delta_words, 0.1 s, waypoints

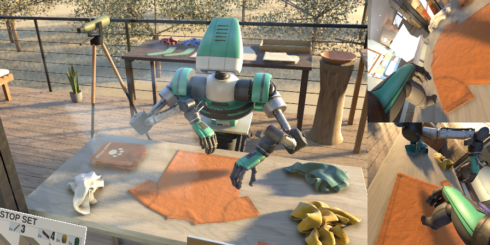R 81 836 1400, 0 100 0, 74 0 -67, 36, tips 15 21 125, 21 72 125, 4 72 125, -12 73 122, -28 75 109. L 201 813 1093, -6 98 -21, 97 10 20, 44, tips 15 -18 124, 21 -76 125, 4 -76 125, -12 -77 122, -27 -79 109. Base. Camera 1733, -2 45 89, 100 4 0

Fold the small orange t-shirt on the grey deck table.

R right 27 down 6 away 3 ccw 4 close 1t500500500i500500501r500500500l500501500 L right 4 down 10 near 5 tipnear 1 cw 4t500500500i500499501m500500501r500500500l500500500 B500500500
